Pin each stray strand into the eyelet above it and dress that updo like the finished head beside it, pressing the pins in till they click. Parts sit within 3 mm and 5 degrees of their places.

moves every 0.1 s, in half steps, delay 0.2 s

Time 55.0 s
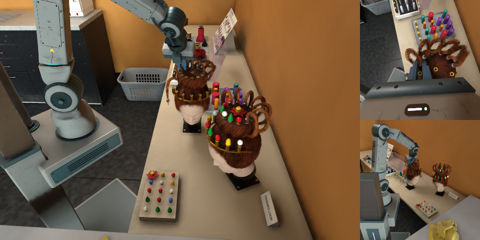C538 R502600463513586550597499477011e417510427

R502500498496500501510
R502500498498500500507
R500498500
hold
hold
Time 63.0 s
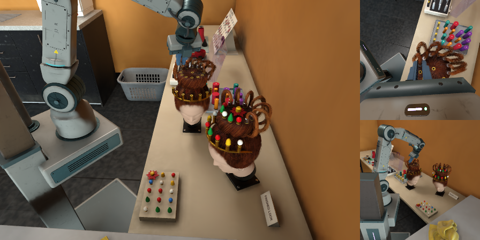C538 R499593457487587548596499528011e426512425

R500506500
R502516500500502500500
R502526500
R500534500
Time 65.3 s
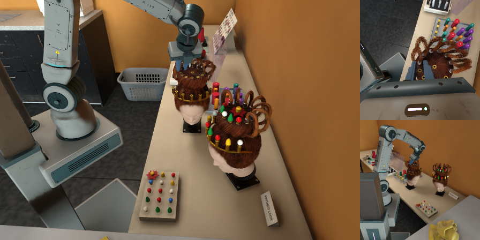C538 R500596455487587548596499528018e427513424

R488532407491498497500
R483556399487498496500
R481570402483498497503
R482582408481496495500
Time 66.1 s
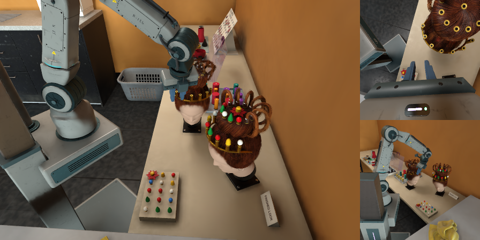C538 R496613420491595531595499531024e428513419

R490602431474496490500
R491604435478496492500
R491608439481498493500
R493610446485498495500
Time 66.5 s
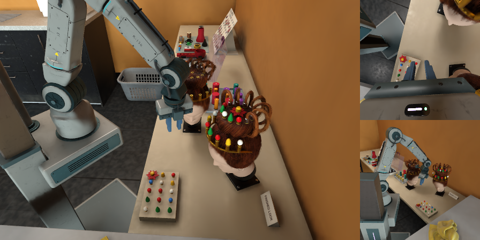C538 R493634404496599513594499535024e435516417

R494604456489498496500
R497584472491498497500
R497560484
R499532496498500498500
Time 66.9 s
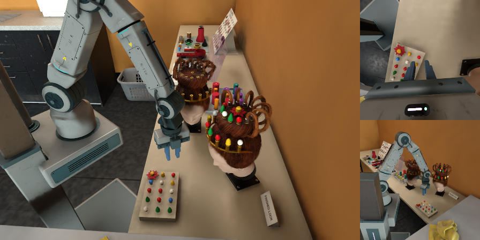C538 R492658392500600502593499537024e450525411

hold
hold
hold
hold
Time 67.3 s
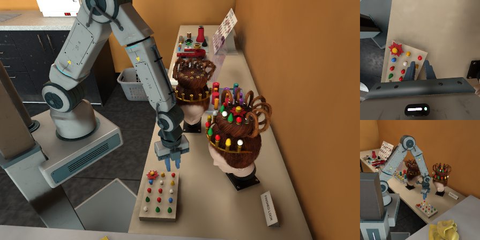C538 R492666390501600500593499537024e456530409

R500524500
R498546500
R500554500
R500544500
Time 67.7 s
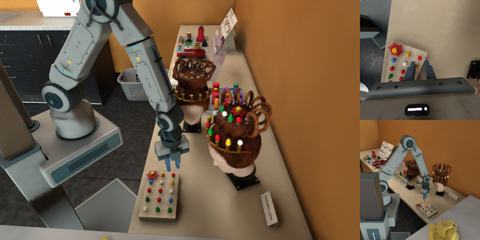C538 R492668390501600500593499537024e457531408

R500526502500500498500
hold
hold
hold
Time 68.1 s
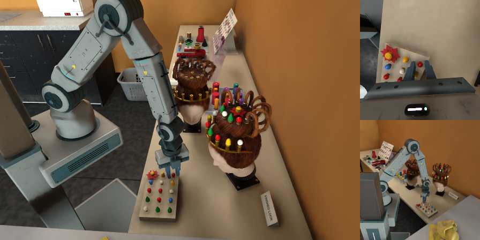C538 R492677391501600500593499537024e463537405

R500500498500500500476
hold
hold
hold
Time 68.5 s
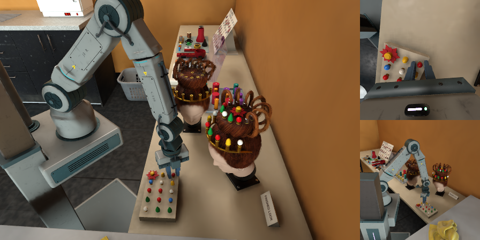C538 R492677390501600500593499537014e463537405

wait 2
R500476500
R500448502
R500418512
R500400524e432438554
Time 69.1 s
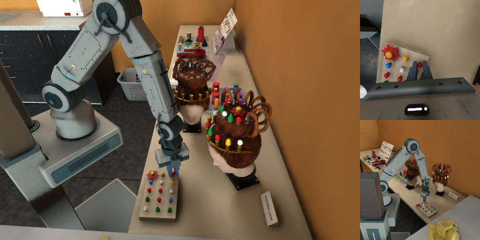C538 R492674390501600500593499537013e462536405

R500388536e421436560
R502384548500498502500
R503384554500496502500
R506386558
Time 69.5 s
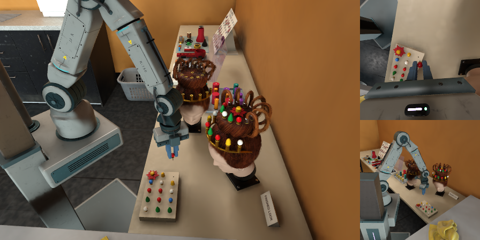C538 R492648398501600500593499537013e443520417

R507390562500496500500
R509392565500496500500
R510394569500496500500
R511398573500496502500
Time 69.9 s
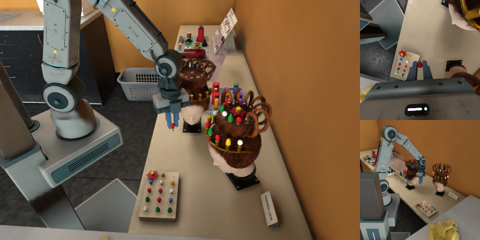C538 R492627409501600500592499540013e428513423

R514402579500496502500
R516406582
R518412590502496500500
R520420594
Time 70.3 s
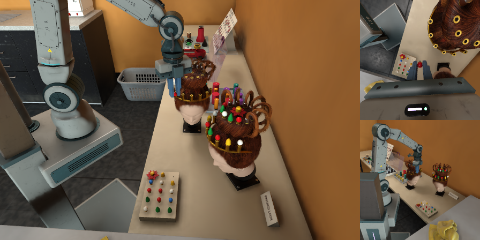C538 R495605425501600499591499542013e416510425

R522444592
R523470583
R518500560
R512520534500498500500
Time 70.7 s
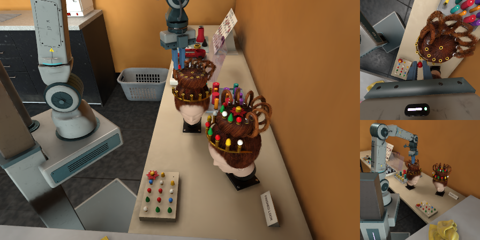C538 R499590447501600500590499543013e416510429

R504520511
R500508502
hold
hold
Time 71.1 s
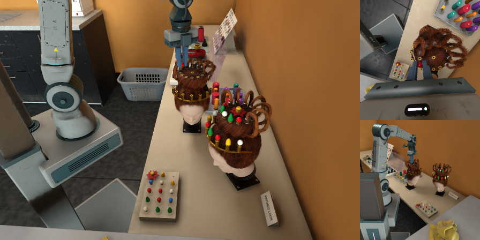C538 R501593451501600500590499544013e419511430

R502508500
R500518500
R500528500
R500534500
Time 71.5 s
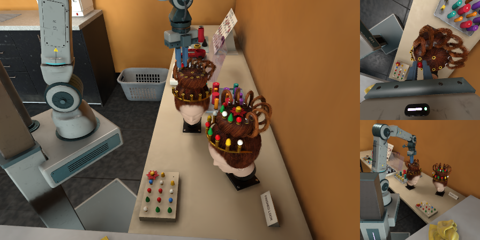C538 R501594451501600500590499544013e419511430

R500534500
R500530500
R500520500
hold
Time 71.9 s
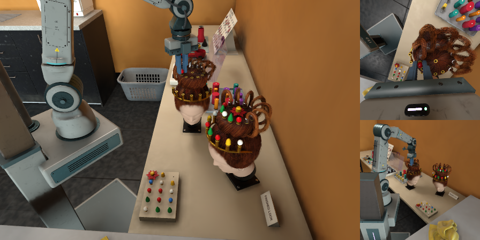C538 R501600451501600500590499544013e421511431

hold
R500508500
R500500500500500502510
R500498500500500502508
hold
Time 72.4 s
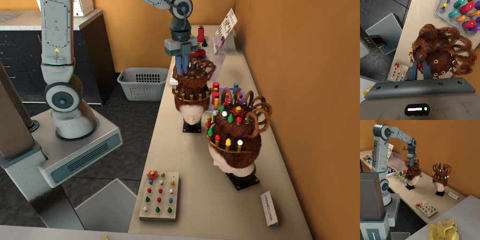C538 R501600451502600500590499544013e421511431

hold
hold
hold
R500478500
R500458498
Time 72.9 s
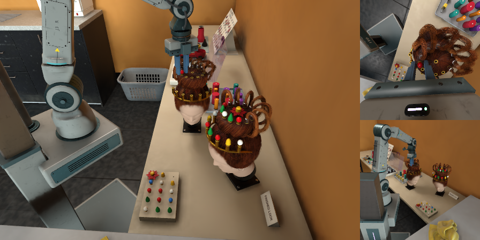C538 R501600451501600500590499544021e421511431

R496452490
R490460475
R477482447500502500500
R464508421
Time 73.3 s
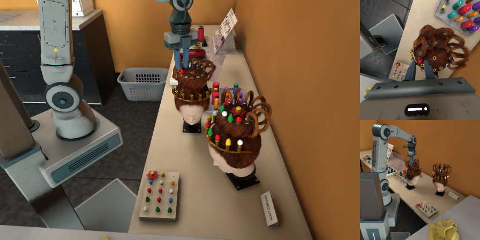C538 R500593450501600500590499544021e419511430

R459534406
R460550399500502500503
R461562401
R461568403498502500500
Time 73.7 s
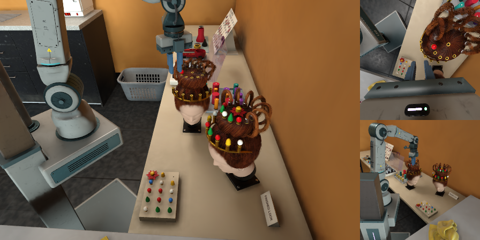C538 R494594435501600500590499543021e411509426

R464572407498502500500
R466576408500504500500
R468580410
R469582412498502500500
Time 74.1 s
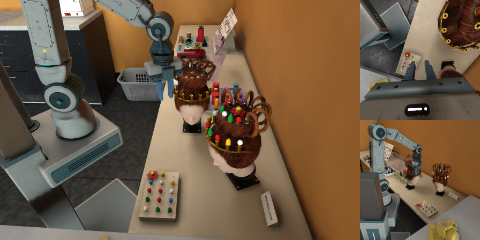C538 R486609415501600500591499542024e409509424

R471584416498504500500
R472586418
R474588417500504500500
R474590421
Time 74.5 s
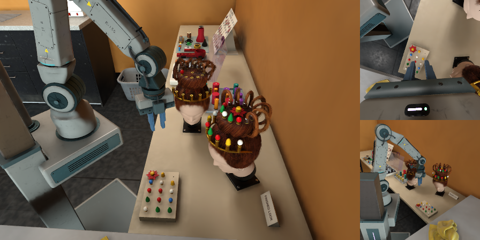C538 R480626396501600500592499540024e418511421

R475594423
R477596425498502498500e565542420
R480596432e549548396
R482594440e534552389
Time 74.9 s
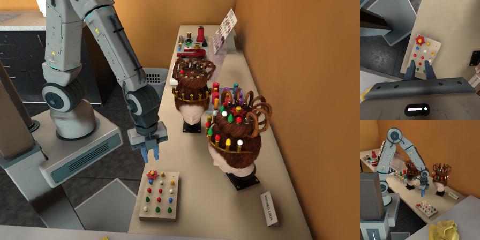C538 R474646379500600501593499538024e435517412

R487578460e525548410
R494556477500502500500e516536440
R498526490e509518470
R500508498e503506491
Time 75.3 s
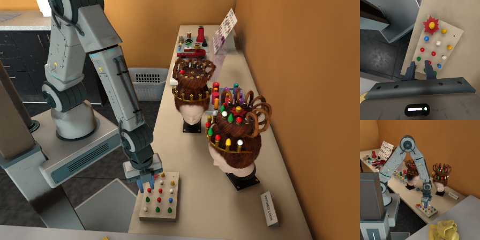C538 R470667365501600500593499537024e445529388

hold
hold
R500514498
R498532498
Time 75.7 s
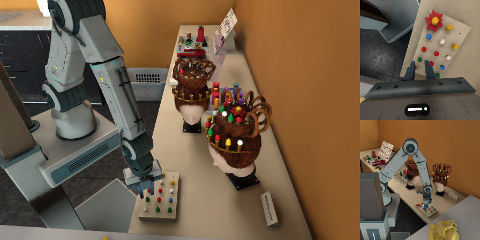C538 R470669365501600500593499536024e445530386

R500538500500498500500
R500534500
R500520500
hold
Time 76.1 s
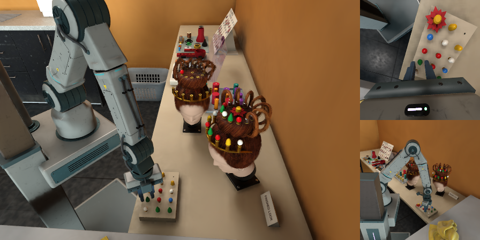C538 R470675364501600500593500537024e448534384

hold
R498500500500500500476
hold
R500500500
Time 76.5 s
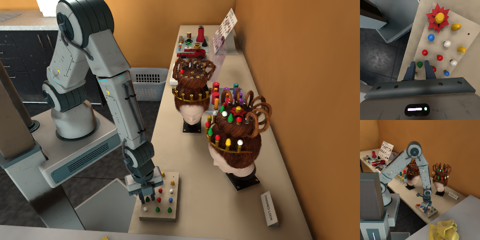C538 R470677364501600500593499537024e449535382

hold
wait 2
R500476500
R500448502
R505422515500498500500
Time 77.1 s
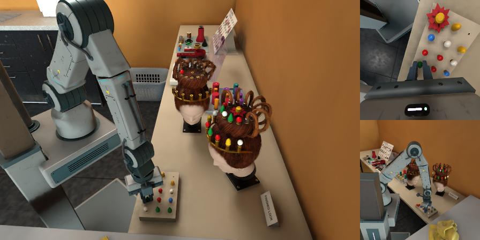C538 R470677364501600500593500537013e449535382

R513408528500494500500
R520398547500492500500
R525394563500490500500
R531394572500486500500
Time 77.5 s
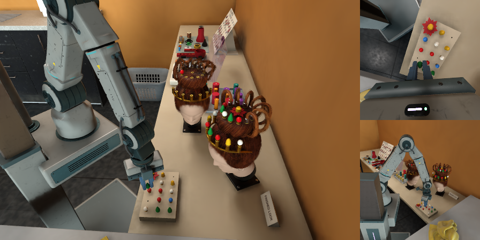C538 R472659369501600499592499540013e441525391

R533398575502482502500
R534402577502480502500
R534404579500476500500
R537406583500474500500
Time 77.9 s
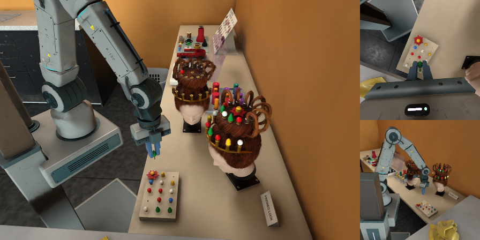C538 R478637384501600499587500550013e427514408

R539410587502474500500
R540412589502474500500
R540414591500474500500
R541420594500476500500
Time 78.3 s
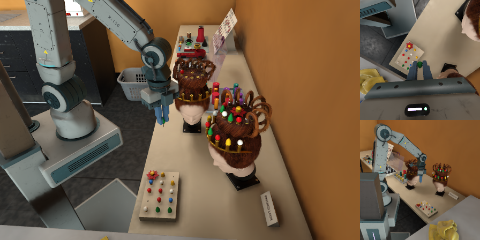C538 R487614405501600499574499567013e413510420

R543424596502478500500
R544430600502480502500
R544436602500484502500
R546452602500488500500
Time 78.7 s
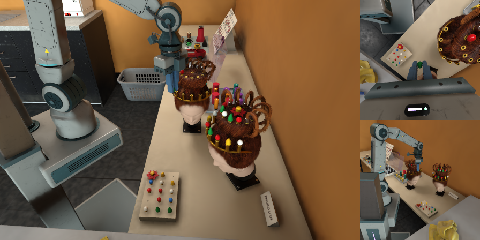C538 R495597426501600500562500579013e413510423

R543472594502492500500
R530498568502494500500
R517518538
R507516517
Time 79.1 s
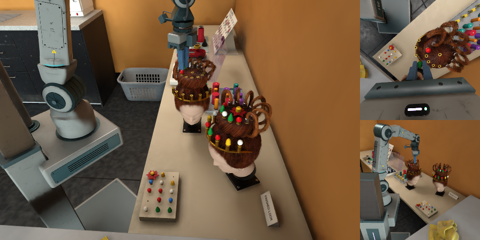C538 R503591444501600500557500582013e419511425

hold
hold
hold
hold
R500510498
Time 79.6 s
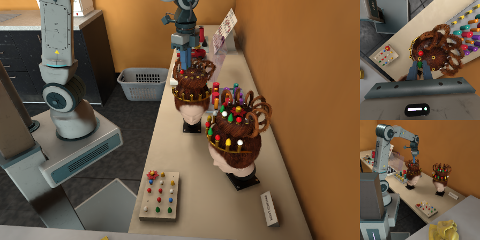C538 R505593447501600500556499583013e423512425

R498518498498498500500
R498528498
R500534500e511502492
R500534500
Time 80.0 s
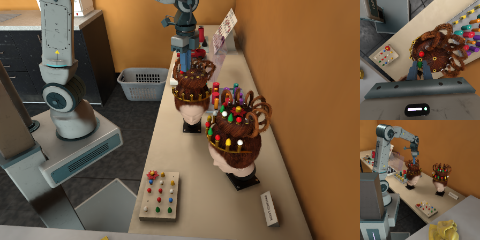C538 R504596447501600499555500583013e423512425

R500530500
R500520500
hold
hold
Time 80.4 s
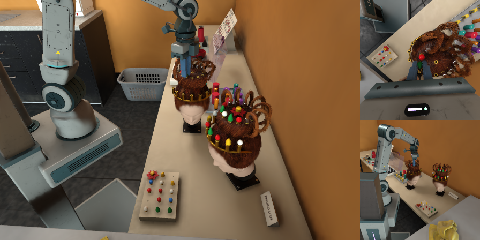C538 R505601447501600499555500583013e425512424

R500506500
R500500500500500500510
R500498500500500500508
hold
hold
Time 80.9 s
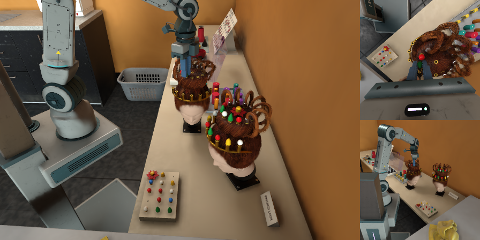C538 R505601447501600499555500583023e425512424

hold
hold
R500478500
R500458498
R496450489500502500500
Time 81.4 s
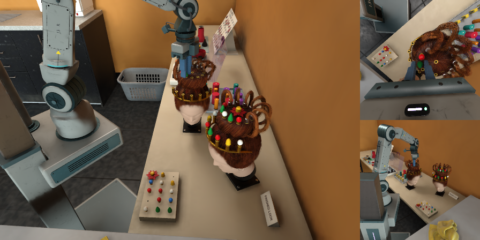C538 R504600447501600499555500583021e425512424

R490460477
R482484454500504500500
R472512432500504500500
R467540414500506500500
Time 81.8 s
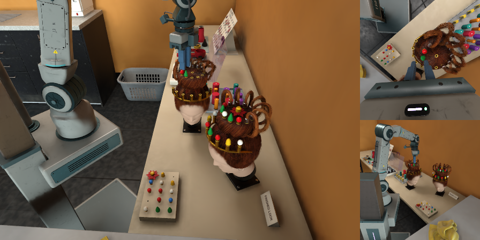C538 R503591443501600499556500583021e421511424

R466560408500510500503
R466576410500512500500
R467582414500514500500
R470588420500516500500
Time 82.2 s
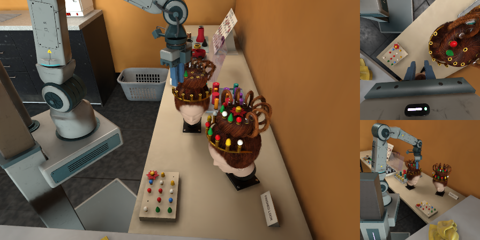C538 R496601425501600499561500579024e415510423

R471590424500518500500
R473594427498518500500
R474596429498518500500
R474598433500518500500
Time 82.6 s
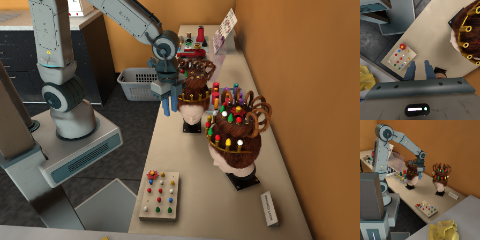C538 R490620408501600500570499571024e418511419

R477600437500516500500
R477602439500514500500
R480604443498512500500
R481604448498510500500
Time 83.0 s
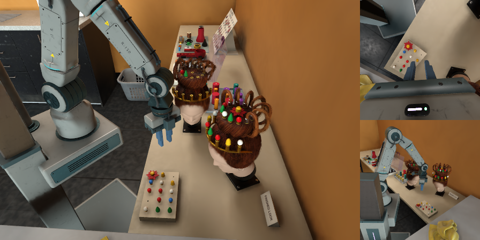C538 R485641394501600500579500562024e430515412

R484600456500508500500
R489582469
R493558483500502498500
R497528492498502498500
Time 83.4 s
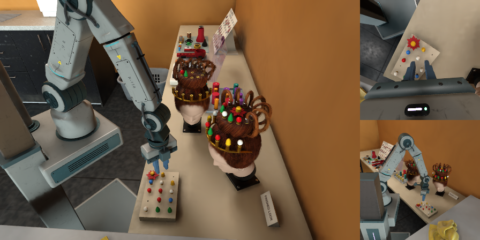C538 R481665383500600500583500556024e448527397

R500508498
hold
hold
R500516500
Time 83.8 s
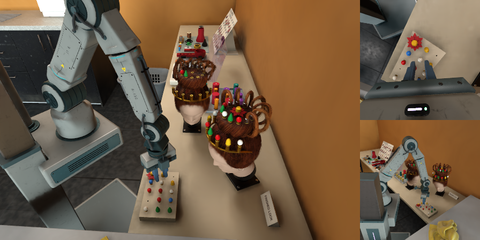C538 R481669382501600499583500556024e451529396

R500532500
R502538500
R500532500
R500520500
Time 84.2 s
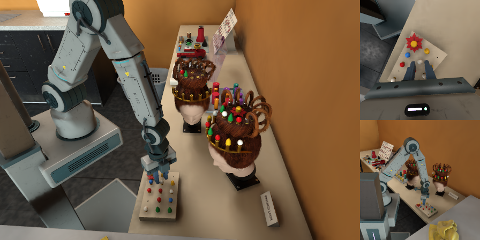C538 R481674382501600499583500556024e455533394

hold
hold
R498498500500500500476
hold
R500500500
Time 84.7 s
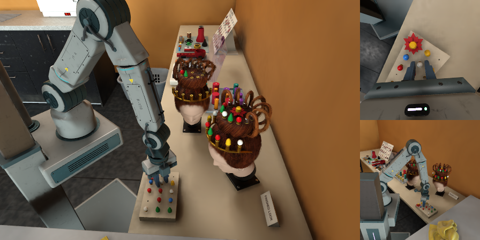C538 R481677382501600499583500556024e457535393

hold
hold
hold
hold
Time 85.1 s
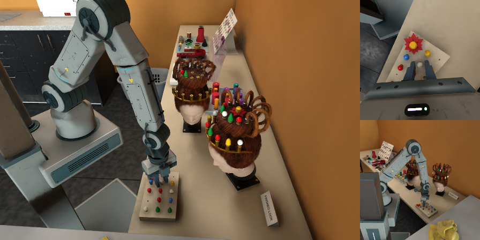C538 R481677382501600499583500556022e456535393

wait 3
R500478500
R500454502
R504428510500496500500
R509408517500492500500
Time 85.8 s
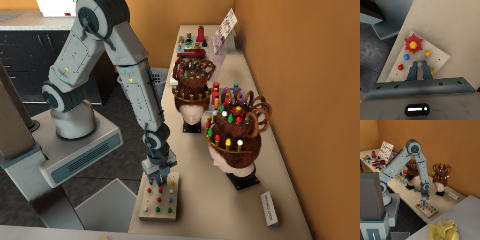C538 R481675382501600499583500556013e455534394

R515396530500490500500
R519392541502486502500
R523394549502482502500
R525396552500478500500
